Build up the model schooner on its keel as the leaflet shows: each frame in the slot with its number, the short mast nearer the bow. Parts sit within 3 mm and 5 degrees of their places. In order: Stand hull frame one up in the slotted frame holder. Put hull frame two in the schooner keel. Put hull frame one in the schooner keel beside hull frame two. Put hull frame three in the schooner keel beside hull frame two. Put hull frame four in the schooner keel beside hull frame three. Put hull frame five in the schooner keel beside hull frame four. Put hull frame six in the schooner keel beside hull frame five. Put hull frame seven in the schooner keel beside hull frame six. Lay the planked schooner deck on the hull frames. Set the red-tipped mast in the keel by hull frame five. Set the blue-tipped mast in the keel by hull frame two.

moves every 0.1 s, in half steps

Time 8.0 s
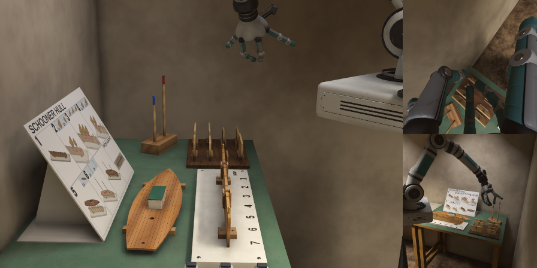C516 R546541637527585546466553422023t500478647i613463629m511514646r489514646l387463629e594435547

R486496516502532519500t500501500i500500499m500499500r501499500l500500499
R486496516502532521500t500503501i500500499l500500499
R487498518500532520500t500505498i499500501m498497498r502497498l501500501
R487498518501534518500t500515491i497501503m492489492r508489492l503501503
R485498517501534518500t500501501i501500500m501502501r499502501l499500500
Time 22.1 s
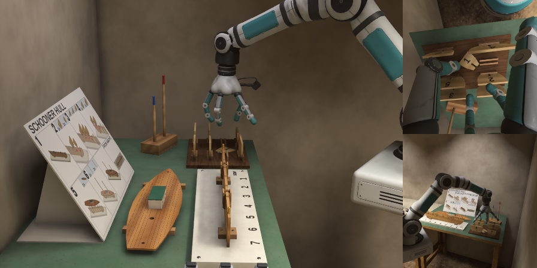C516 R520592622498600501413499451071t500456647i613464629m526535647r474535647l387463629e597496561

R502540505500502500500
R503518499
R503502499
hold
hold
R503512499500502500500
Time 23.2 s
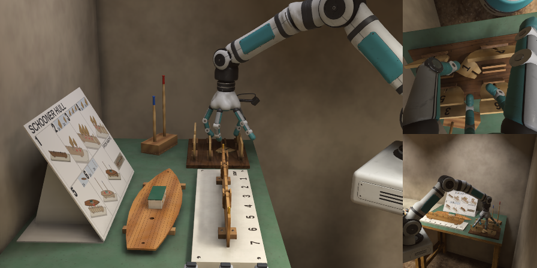C516 R520605622499600500412500453071t500456647i613464629m526535647r474535647l387463629e593501564

R503534499
R503532499
R502526501
R504522502
R503516503
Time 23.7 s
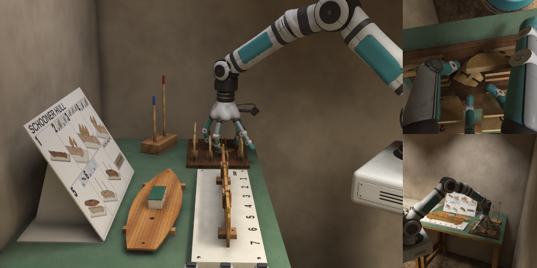C516 R520614622499600500412500453071t500456647i613464629m526535647r474535647l387463629e591504566

R501514503
R502510501
R503508499
R503504499
Ri501499499
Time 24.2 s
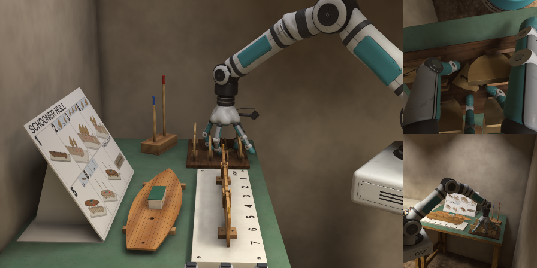C516 R520617622499600500412500453071t500456647i613464629m526535647r474535647l387463629e590505566

R502500501
hold
Rt500502500i499500501m499499500r501499500
Rt500505500m497496500r503496500
hold
Rt500505500m497496500r503496500
Rt500506500m497496500r503496500
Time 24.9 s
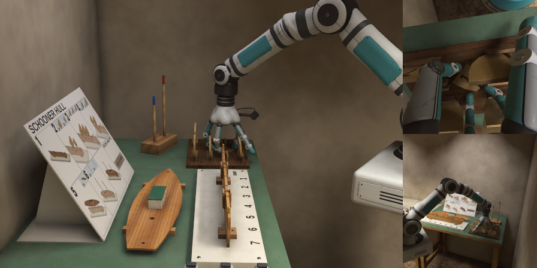C516 R520617623499600500412500453062t500461647i613463629m523532647r477531647l387463629e590505566

Rm497496500r503496500
Rt500506500m497496500r503496500
Rt500501500m500499500r503496500
Rr503496500
Rr503496500
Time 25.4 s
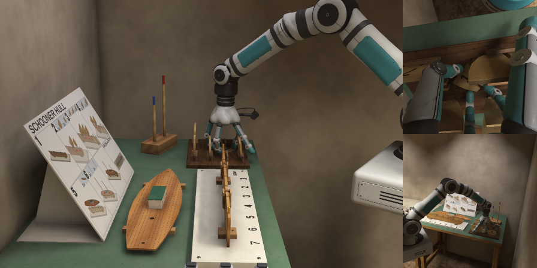C516 R520617623499600500412500453054t500465647i613463629m522531647r481525647l387463629e590505566

Rr501498500
Rt500505498i499501501m498496499r501498499l501501501
Rt500508497i496502504m496495498r503497498l505502505
Ri494502506l506502505
Rt500506498i494502505m497495498l506502505
Ri494502505l506502505
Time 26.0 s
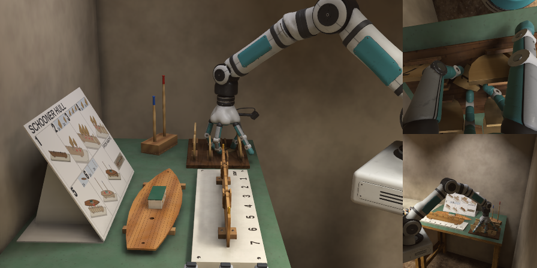C516 R520617623499600501412499453049t500468645i608465634m521530646r483524646l393465634e590505566

Ri494502505l506502505
Ri494502505l506502504
Rl506502504
Ri497502502l505502503
R502502501r501498499l506502503
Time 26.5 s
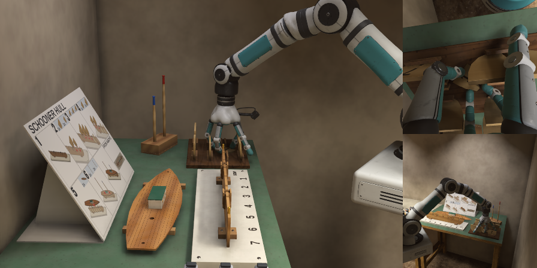C516 R520617623499600500412499453046t500471645i604465637m519529645r483523646l401468640e590505566

R502500501
R500498500l505501502
R500496500l503500502
R500494500
R502492501
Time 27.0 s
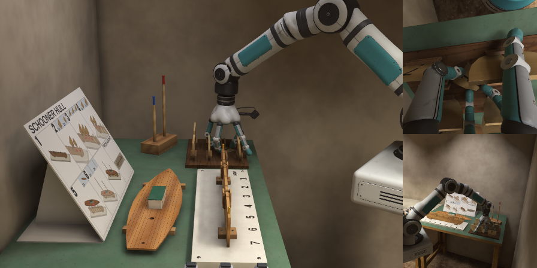C516 R520616623499600500412499453045t500471645i600467640m518529645r483522645l405470642e591505566

R502490501
R503488499
R503486499t500501500m501497500r501499500
R503484499
R502482501t500501500
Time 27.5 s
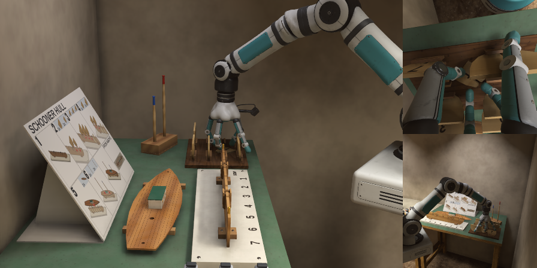C516 R520614623499600500412499453041t500472644i598469642m518526645r484521645l407470643e591503566

R502482501t500501500r501499500
R502488501t500497502i515495487m502502502r499502502l481494486
R503494499t500500502m500499502r501500502
Rm499498501r501499501l484495488
Rt500504500m497496500r503497500
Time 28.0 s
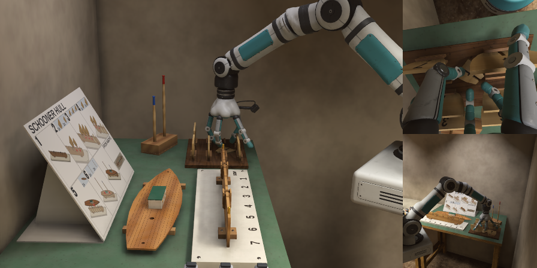C516 R520611623499600501412499453043t500471646i606466635m519526647r484522647l391465633e592503565

Rt500504500m497496500r503496500
Rt500504500m497496500r503496500
Rt500504500m497496500r503496500
Rt500504500m497496500r503496500
Rt500504500m497496500r503496500
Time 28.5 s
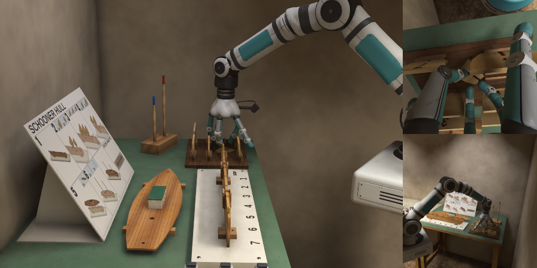C516 R520611623499600500412500453028t500478646i608465633m515520647r489516647l387464629e592503565

Rt500504500m497496500r503496500
Rt500504500m497496500r503496500
Rt500504500m497496500r503496500
Rt500504500m497496500r503495500
Rt500504501m497496500r503495500
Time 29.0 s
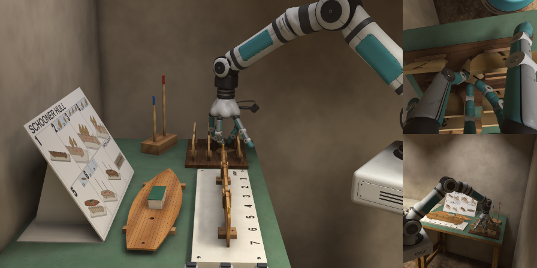C516 R520611623499600500412500453015t500484646i608465633m511514647r493510647l387464629e592503565

Rt500504500m496495499r503495499
Rt500505500m496495500r504494502
Rt500506500m496496500r504495502
Rt500505500m496495500
R502494501t500499500i504498496m499499499r502499499
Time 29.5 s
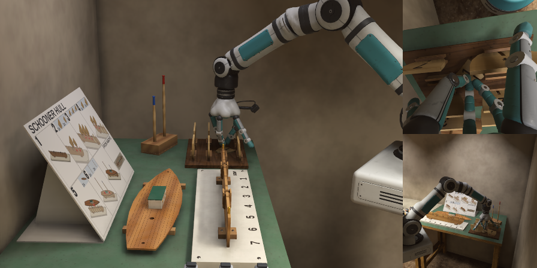C516 R520611623499600500412500453002t500491647i608465633m507509648r495505651l387464629e592503565

R503476499t500494500m501503499r497506497
R503456499t500491499m503506498r496509496
R502442501m502505499r494510497
R500442500500502500500i504499496r494510500
R494450495504510502500t500499500r497505500
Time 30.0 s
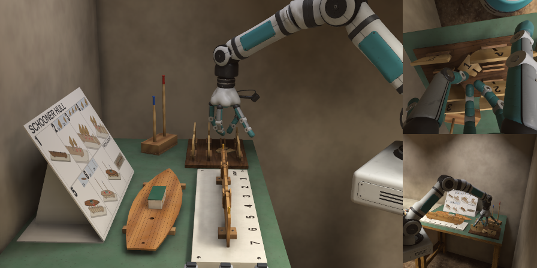C516 R520601623499600501411500454017t500482646i609464632m510513646r491512647l387464629e594499563

R485462489506518501500
R476478485508526502500
R473492483510530502500
R473498483512532503500
R473498483512532503500
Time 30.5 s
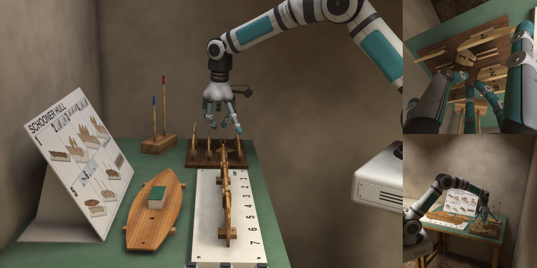C516 R514596619499600509403501476019t500482646i609464632m510514646r490514646l387464629e593498559

R473498481510532502500
R473500481510530502500
R480508486508524502500
R486514492505516503500
R495510497502508501500
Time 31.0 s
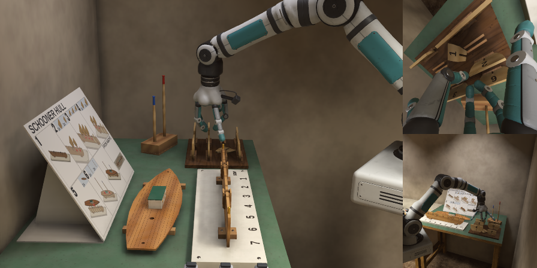C516 R507597615500599517400500499019t500482646i609464632m510514646r490514646l387464629e589500556

hold
hold
R504516500499500502500
R504534500499502502500
R504538502
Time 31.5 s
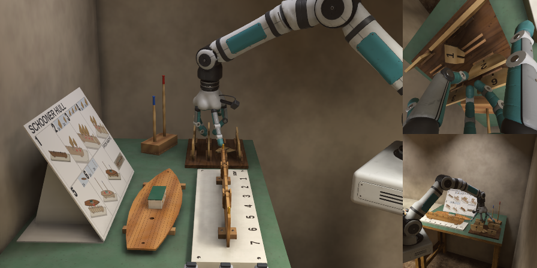C516 R507602615500599517400500501019t500482646i609464632m510514646r490514646l387464629e588501557

R502530501
R503516499
hold
hold
Rt500501500m499499500r501499500
Rt500504500m497496500r503496500
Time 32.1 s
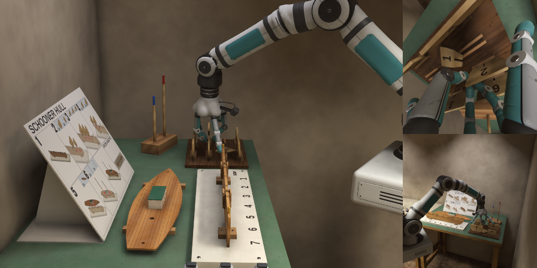C516 R507606615500599517400500501019t500482646i609464632m510514646r490514646l387464629e587502557

Rt500504500
Rt500504500m497496500r503496500
Rt500504500m497496500r503496500
Rt500504500m497496500r503496500
Rt500504501m496495500r503495500
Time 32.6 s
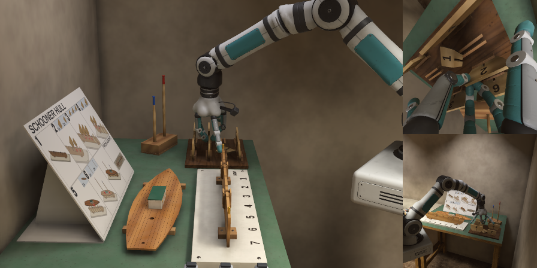C516 R507606615500599517400500501008t500488646i609464632m507509647r493509647l387464629e587502557

Rt500499500m498498500r505494501
Rt500504498i503499497m497496497r504496498
Rt500511493i501500499m493491493r507492492l504501504
Rt500518489i498501502m489487489r510488487l506502505
Rt500518488i495502504m489486488r511486487l506502505
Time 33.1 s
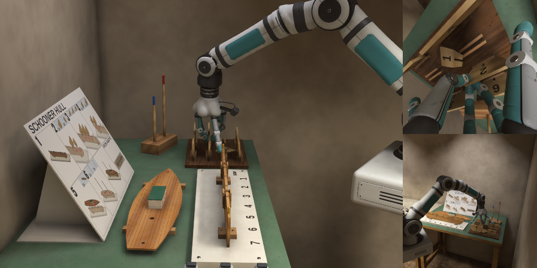C516 R507606615500599517400500501003t500490646i608465634m506507647r494507647l390464632e587502557

Rt500518488i494502504m489486488l506502505
Ri495502504m489486489l506502505
Ri494502504r511487489l506502505
Ri494502504l506502504
Rl505502503
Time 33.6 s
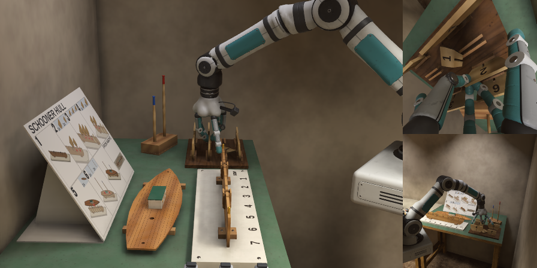C516 R507606615500599517400500501002t500490646i599468640m506507647r494507647l399467639e587502557

R504494502i495501503
R504472502i495501502l505501503
R503446499500498500500i496501502r511487490l506502503
R502426492500494500500
R502418481500490500500i496502502
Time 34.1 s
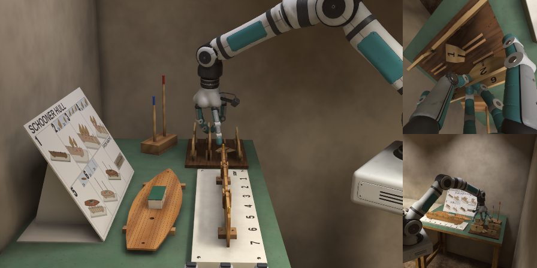C516 R507596615500599517400500499002t500490646i593470643m506507647r494507647l407470643e590499555

R502422466500480500500l504501502
R504434453501472498500
R505454447501468498500
R504468444501466498500
R504480444499464497500
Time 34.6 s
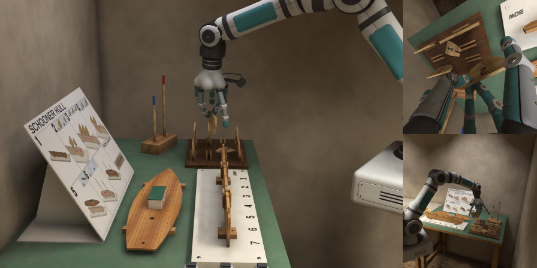C516 R507582603496598517403501475002t500490646i590471645m506507647r494507647l411471645e597491548

R504486443498464499500m488485488
R504492443500464500500
R504494443501464498500
R504498443501464498500
R503498442498464499500
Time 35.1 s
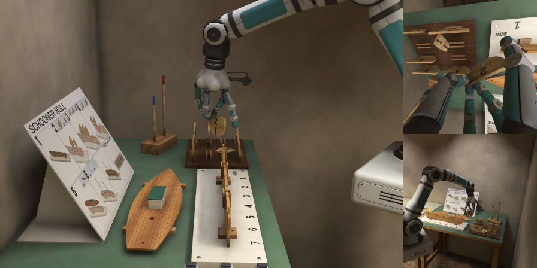C516 R507580589493598516415502447002t500490646i590471645m506507647r494507647l411471645e602486541

R505498441498464499500
R505498441498464499500
R504498443501464498500r510488491
R503498442501464498500
R503498442500464500500
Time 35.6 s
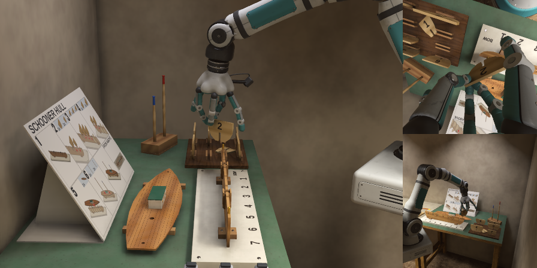C516 R508580571489599513440504420003t500490646i590471645m506507647r494507647l411471645e606483535

R504498443500464500500
R505496441499462497500
R505498441499462497500
R503498442500464500500
R503498442500464500500
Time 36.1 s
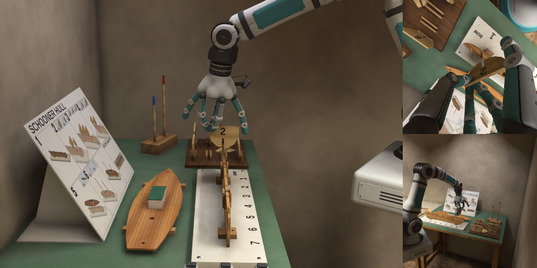C516 R508580555486599509471504404002t500490646i590471645m506507647r494507647l411471645e610481531

R504498443498464499500
R504500444498466499500
R504508458500474500500
R504518471501482498500
R504514486500490500500
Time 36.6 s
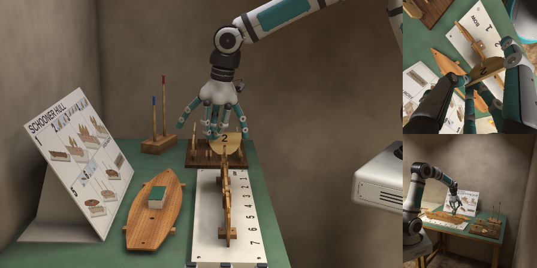C516 R508582542486599505498505400002t500490646i590471645m506507647r494507647l411471645e611481528

R502504496
hold
hold
R502498501498500499500
R502500501496500500500
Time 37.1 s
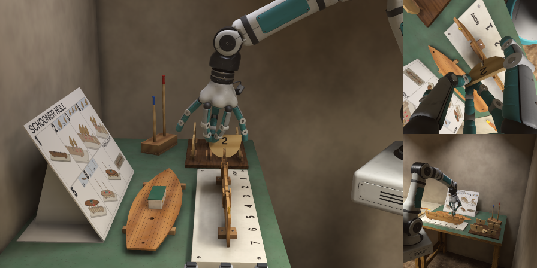C516 R508583542485599504499504400002t500490646i590471645m506507647r494507647l411471645e611481528

R502500501496500500500
R504500502496500500500t499518488m487485487r510489491
R502502501496500500500
R502504501495500502500
R502510501
